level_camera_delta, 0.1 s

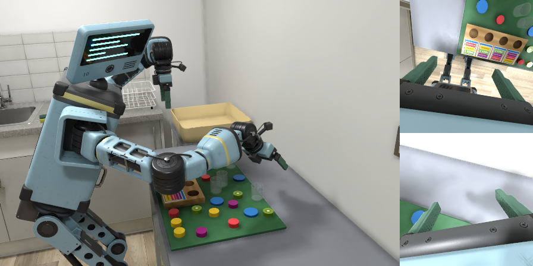R 242 580 1192, 55 75 37, 66 -12 -74, 110. L -157 390 1416, 0 100 0, 25 0 -97, 110. Base. Camera 717, -1 35 94, 100 4 0

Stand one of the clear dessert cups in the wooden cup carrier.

R490505507498511523500 L500500500 B500500500
